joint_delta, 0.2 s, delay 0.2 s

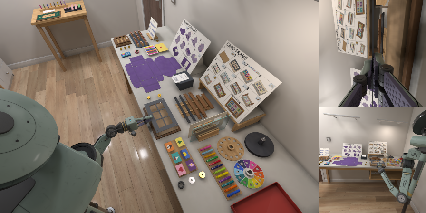R joints -120 36 113 138 -86 -37 -48, 659 -50 54, 73 -68 0, 0 0 -100, 1. Torso joints 618. Base. Camera 140 -405 920, 56 30 -77, 43 -90 -4

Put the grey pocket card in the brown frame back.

R494502511495493505514499
